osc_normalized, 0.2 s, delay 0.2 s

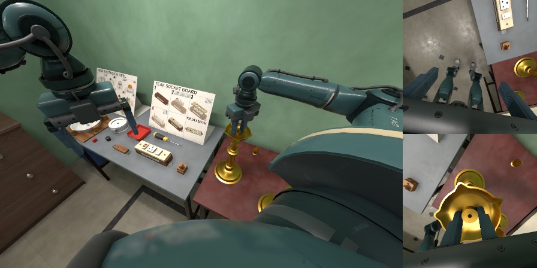R 367 -395 307, 0 0 -100, -18 -98 0, 28. L 416 13 442, 0 0 -100, 0 -100 0, 110. Base. Camera 99 -46 674, 61 -40 -68, -54 -84 0

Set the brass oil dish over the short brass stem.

[0.004, -0.003, -0.020, 0.000, 0.000, 0.000, 0.74, 0.000, 0.000, 0.000, 0.000, 0.000, 0.000, -1.00, 0.000, 0.000, 0.000]
